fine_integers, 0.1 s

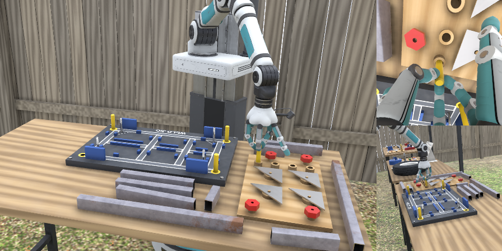R 434 510 67, 0 0 -100, 96 -30 0, 9, tips 0 -12 145, 98 -32 141, 8 11 146, -7 11 146, -92 -30 144. Base. Camera 1562 1016 597, -76 -55 -35, -59 80 2
43401,50954,6740,-25281,-18637,-34,937,0,-1208,14533,9790,-3158,14143,766,1065,14560,-736,1052,14585,-9159,-2994,14427,0,0,0

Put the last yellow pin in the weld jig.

43512,50755,8305,-25281,-18639,-31,0,0,1197,12736,9991,-3231,13999,-541,-830,13056,562,-853,13082,-8872,-2865,14488,0,0,0
